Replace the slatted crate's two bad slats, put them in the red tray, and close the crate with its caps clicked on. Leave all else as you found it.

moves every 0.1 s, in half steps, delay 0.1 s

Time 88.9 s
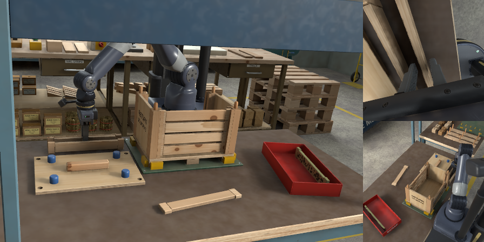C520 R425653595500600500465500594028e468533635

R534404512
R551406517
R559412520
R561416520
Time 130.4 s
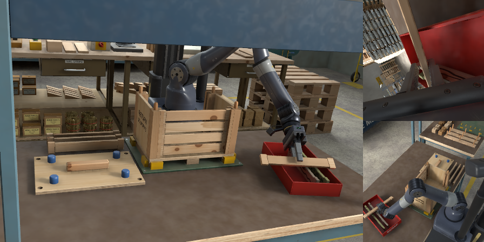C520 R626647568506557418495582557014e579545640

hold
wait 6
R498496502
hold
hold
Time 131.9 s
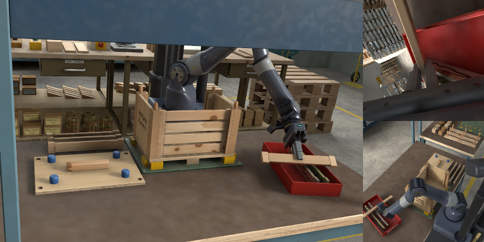C520 R626643568506557418495582557011e576540642

R460416519510498501500
R445418526514496502500
R439420528514496502500
R436420531514496502500
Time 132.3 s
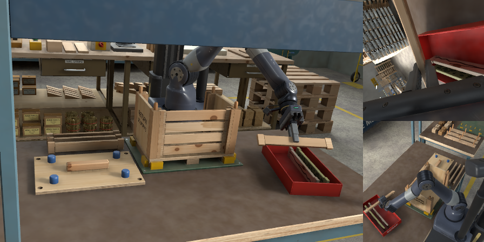C520 R617625573508564423493577563011e560524649

R436420533514496502500
R436422531516496502500
R436422531516496502500
R434424531516496502500
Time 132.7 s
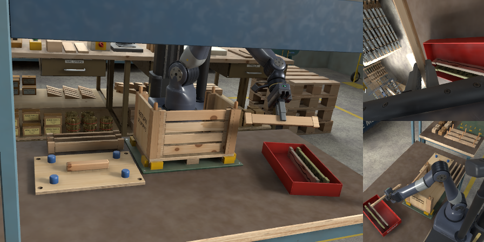C520 R603608579510572431490570571011e540513659

R430430534517496504500
R424438536519494504500
R415454542521494503500
R409470545523494503500
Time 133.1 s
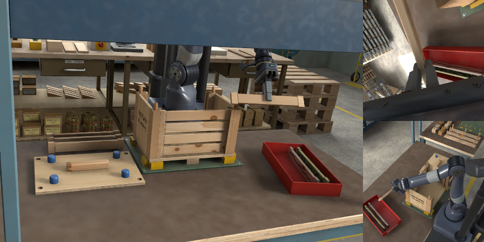C520 R588594587511580441485560579011e522507671

R405482547523494503500
R402490550523494503500
R400496550525492505500
R401498548525492505500
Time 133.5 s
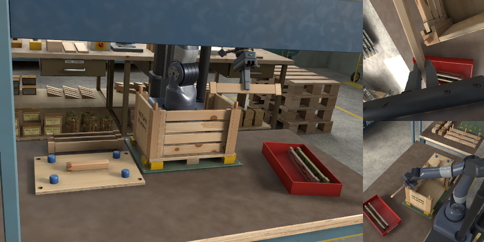C520 R567590597512589456480546587011e509507685

R403498547525494505500
R401498548525494505500
R399498548525494505500
R401498548523494505500
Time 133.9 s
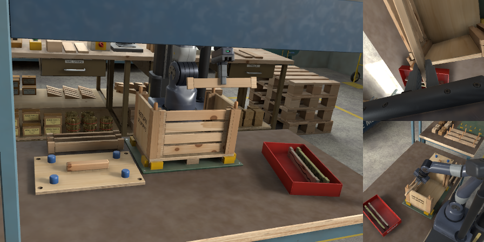C520 R546590607511596473474529592011e507510698

R402498550523492505500
R399498548525492505500
R399498548525494505500
R405502545525494505500
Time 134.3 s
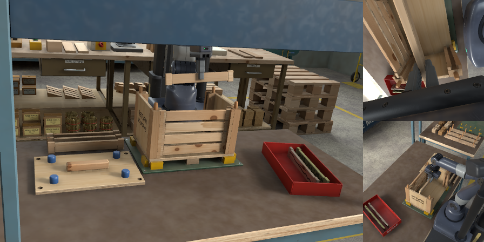C520 R525589617510599490468513594011e514511705

R424518534519496506500
R446536521513498504500
R469550512
R488552504
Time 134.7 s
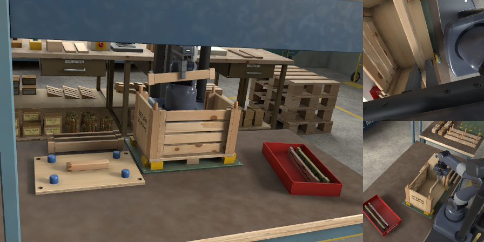C520 R511595624508600502465501594011e519510702

R498542500502500502500
R498528498
R494514497
R492508497
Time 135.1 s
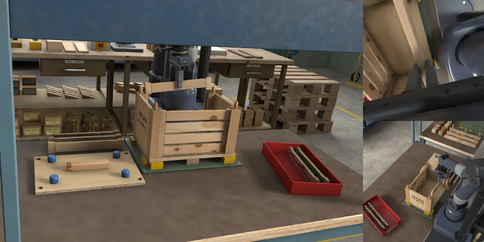C520 R510603624507600503465500594011e518509698

R492506497498500502500
R494510497497500506500
R496516499497500510500
R496520499497500510500
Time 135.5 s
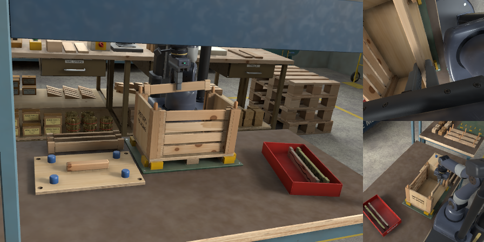C520 R510605624504600501465500594011e518509698

R498520498497500506500
R500518500
hold
R500504500
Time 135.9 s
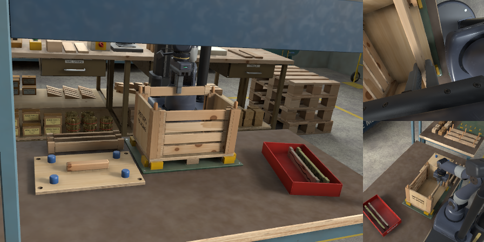C520 R510608624500600500465500594011e517509698

hold
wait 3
R500500498
hold
hold
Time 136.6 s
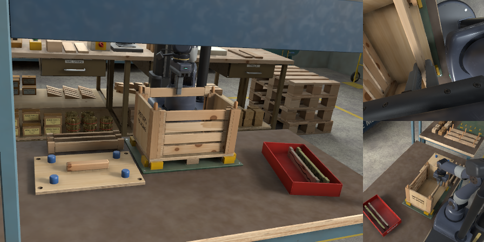C520 R510609624500600500465500594011e517509698

R500500500
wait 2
R500514498
R500530498
R500552498
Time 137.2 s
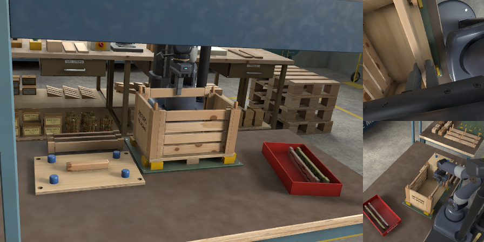C520 R510611624500600500465500593011e517509695

R500572500
R500582500
R500584500
R500582498
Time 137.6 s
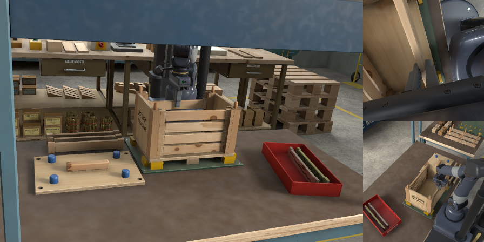C520 R510627624500600500464500593011e515507680

R500582498
R500572498
R500562500
R498544500
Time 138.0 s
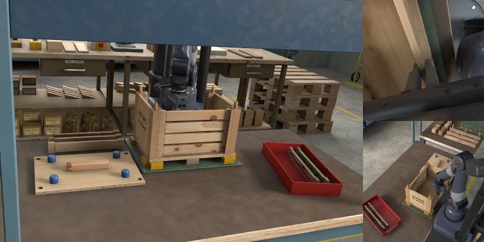C520 R510644624500600500464500593011e513509658

R498528500
R500512500
hold
hold
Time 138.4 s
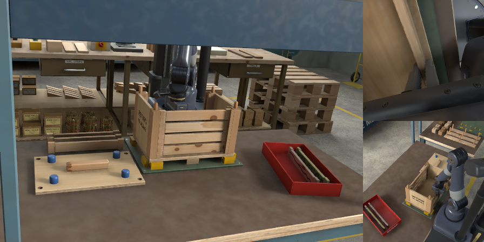C520 R510648624500600500465500593011e513510653

R500500500500500500500
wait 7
R500500500500500500511
hold
hold
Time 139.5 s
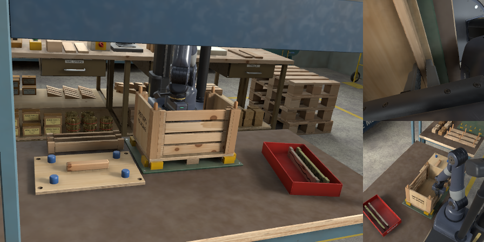C520 R510648624500600500465500594022e513510653

hold
R500496500500500500506
R500484500
R498466500
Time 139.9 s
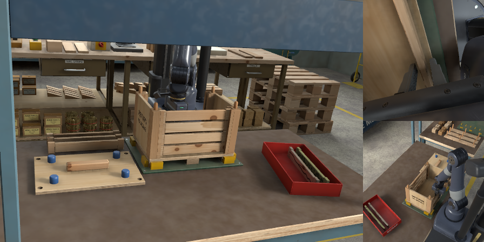C520 R510647624500600500465500594028e513510655

R498438500
R500412500
R500398500502500498500
R500392500
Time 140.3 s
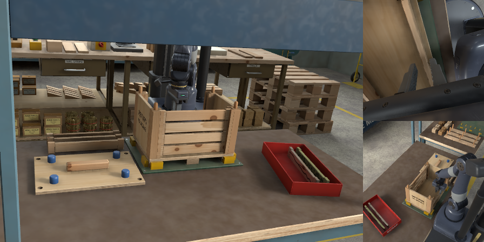C520 R510630624500600500465500594028e515507678

R500388500
R498392502
R496392501
R488400498500500500514
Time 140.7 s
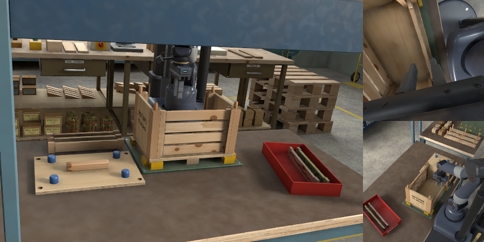C520 R510606624500600500465500594028e517509699

R461428493
R432456489
R409480484
R397494482
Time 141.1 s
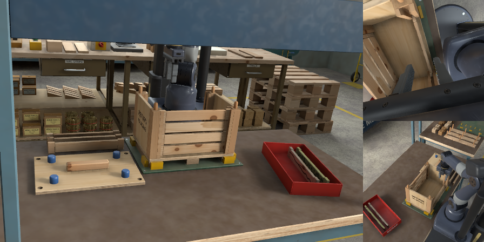C520 R497595622501600500465501594042e522509698

R389502483
R389504483
R389506483
R389512483
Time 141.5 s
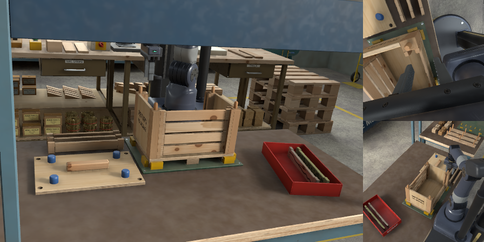C520 R474595618501600500465501594042e519507683

R391524484
R395540484
R403556485
R411566486
